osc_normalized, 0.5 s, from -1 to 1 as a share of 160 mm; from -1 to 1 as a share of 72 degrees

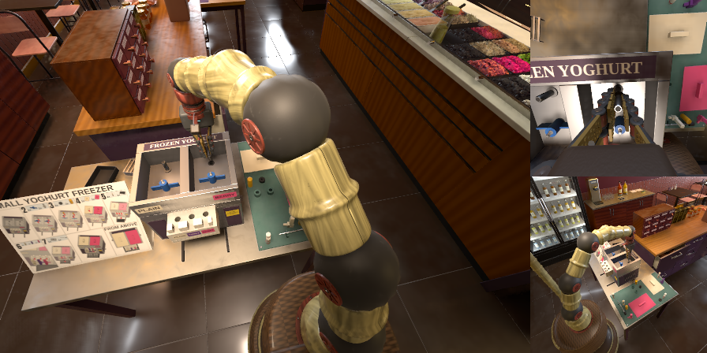R 625 264 286, -1 0 -100, 0 -100 0, 11. Base. Camera 50 180 887, 57 -12 -81, -21 -98 0

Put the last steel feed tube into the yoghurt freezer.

[-0.005, -0.001, -0.072, 0.000, 0.000, 0.000, 1.00, 0.000, 0.000, 0.000]
